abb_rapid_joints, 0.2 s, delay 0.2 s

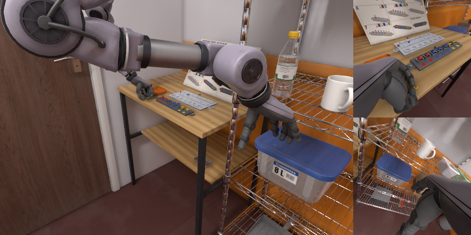R joints -58 0 137 0 -42 0, 167 -270 969, 0 0 -100, 100 0 0, 96, tips 15 -12 123, 26 105 124, 5 106 125, -16 106 122, -40 102 103. L joints -36 47 62 134 -43 -72, 104 489 799, -9 -49 -87, -99 1 10, 0, tips 16 -36 108, 21 -52 110, 5 -44 69, -11 -40 61, -27 -39 55. Torso joints 638. Base. Camera -213 -615 1273, 36 81 -45, 91 -41 -1
T_ROB_R: MoveAbsJ [-57.9,0.0,137.1,0.0,-42.2,0.0], vmax, fine, tool0;
T_ROB_R: g_MoveTo 96.0;
T_ROB_R: Set_thumb [15.0,-12.1,123.1];
T_ROB_R: Set_index [25.9,105.4,124.4];
T_ROB_R: Set_middle [5.0,106.4,125.3];
T_ROB_R: Set_ring [-16.1,106.2,121.7];
T_ROB_R: Set_little [-39.7,102.0,103.2];
T_ROB_L: MoveAbsJ [-36.0,47.0,62.4,134.3,-43.2,-72.3], vmax, fine, tool0;
T_ROB_L: g_MoveTo 0.0;
T_ROB_L: Set_thumb [15.5,-35.7,108.3];
T_ROB_L: Set_index [21.3,-52.4,109.9];
T_ROB_L: Set_middle [5.0,-43.5,68.8];
T_ROB_L: Set_ring [-11.4,-40.3,61.0];
T_ROB_L: Set_little [-27.4,-38.8,55.0];
Set_torso [638.1];
Set_base [0.0,0.0,0.0];

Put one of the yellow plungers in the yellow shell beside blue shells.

T_ROB_R: MoveAbsJ [-57.9,0.1,137.1,-0.1,-42.2,0.1], vmax, fine, tool0;
T_ROB_R: Set_thumb [15.0,-12.0,123.1];
T_ROB_R: Set_ring [-16.1,106.2,121.8];
T_ROB_L: MoveAbsJ [-41.2,50.0,67.9,139.9,-40.3,-67.2], vmax, fine, tool0;
T_ROB_L: Set_thumb [16.5,-38.3,106.7];
T_ROB_L: Set_index [21.4,-49.0,107.8];
T_ROB_L: Set_middle [5.0,-43.5,68.2];
T_ROB_L: Set_ring [-11.4,-40.2,61.3];
T_ROB_L: Set_little [-27.2,-38.9,54.8];
